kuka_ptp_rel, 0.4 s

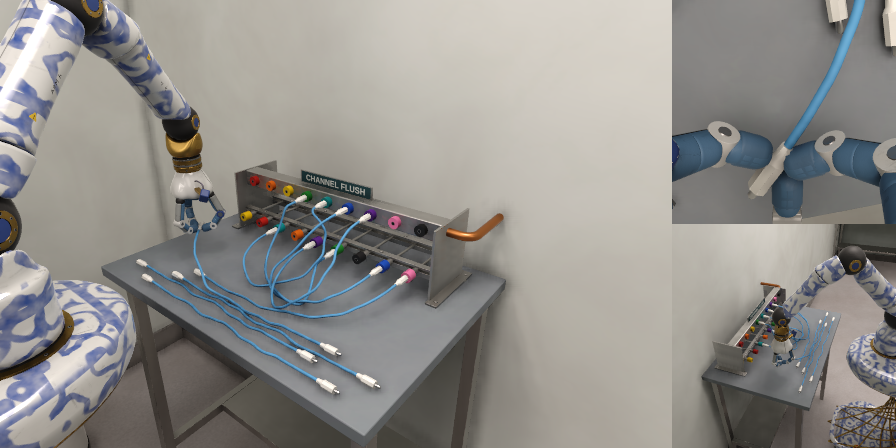R joints -25 38 0 100 0 41 -107, 499 202 67, 2 0 -100, -68 74 -1, 8, tips 0 -16 133, 6 5 131, -9 7 131. Torso joints 551. Base. Camera -45 -648 511, 71 58 -41, 63 -78 0

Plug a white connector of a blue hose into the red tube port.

PTP_REL {A1 0.51, A2 2.52, A3 -3.82, A4 -5.06, A5 3.16, A6 2.53, A7 10.58}
GRIP(0.0)
